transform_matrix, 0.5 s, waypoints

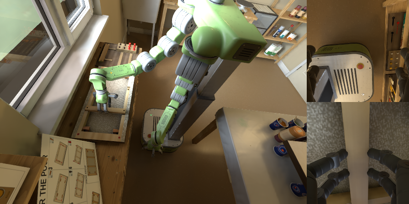R 496 197 840, -5 16 -99, 0 99 16, 29, tips 18 -23 146, 18 22 146, -18 23 146, -18 -22 146. L 148 349 572, 0 0 -100, 99 -11 0, 126, tips 18 74 147, 18 -74 147, -18 -74 147, -18 74 147. Base. Camera 276 654 1636, -9 -57 -82, -99 -5 14
right matrix: -0.999 0.002 -0.050 0.496 -0.006 0.987 0.158 0.197 0.050 0.158 -0.986 0.840; gripper: 0.029; thumb: 0.018 -0.023 0.146; index: 0.018 0.022 0.146; middle: -0.018 0.023 0.146; ring: -0.018 -0.022 0.146
left matrix: 0.113 0.994 -0.001 0.148 0.994 -0.113 0.000 0.349 0.000 -0.001 -1.000 0.572; gripper: 0.126; thumb: 0.018 0.074 0.147; index: 0.018 -0.074 0.147; middle: -0.018 -0.074 0.147; ring: -0.018 0.074 0.147
base: 0.000 0.000 0.000

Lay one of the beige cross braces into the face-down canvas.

right matrix: -1.000 -0.002 -0.023 0.500 -0.006 0.987 0.162 0.197 0.023 0.162 -0.986 0.835; gripper: 0.014; thumb: 0.018 -0.006 0.140; index: 0.018 -0.002 0.136; middle: -0.018 -0.001 0.137; ring: -0.018 0.003 0.137
